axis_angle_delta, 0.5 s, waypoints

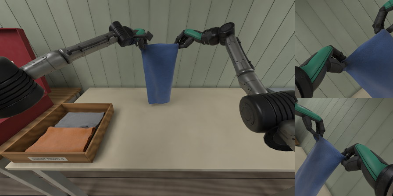R 780 -169 424, 55 45 -70, 54 46 71, 0, tips 18 48 120, 26 59 126, 3 59 125, -13 52 122, -27 55 110. L 781 19 426, 68 -23 -70, -67 22 -71, 0, tips 18 -45 122, 23 -55 126, 4 -51 124, -13 -48 122, -28 -49 109. Base. Head 0 25. Camera 158 0 494, 83 0 -55, 0 -100 0

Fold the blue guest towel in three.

right position: -0.9 2.6 -5.7; rotation: -0.79 0.61 -0.10 1.3; thumb: 0.2 2.4 -1.4; index: -0.7 -2.2 -1.0; middle: 0.1 -1.1 -0.5; ring: 0.0 0.0 0.0; little: 0.0 0.0 0.0
left position: -1.0 2.7 -5.7; rotation: 0.25 0.97 0.04 2.0; thumb: 0.3 -3.1 -1.8; index: -0.5 2.2 -1.1; middle: 0.1 0.9 -0.5; ring: 0.0 -0.1 0.0; little: 0.0 0.0 0.0
base: 0.0 0.0 0.0
head: 0.0 0.1
